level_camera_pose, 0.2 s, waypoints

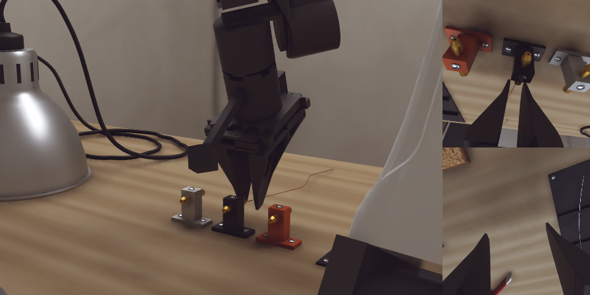R 294 134 479, -4 100 -4, -76 -1 66, 75. L 33 221 680, 19 93 32, -84 -2 54, 17. Camera 1050, 0 23 97, 100 0 0
R574534370496600496424499566075 L508555420519593532416498554017

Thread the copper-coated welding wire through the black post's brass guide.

hold
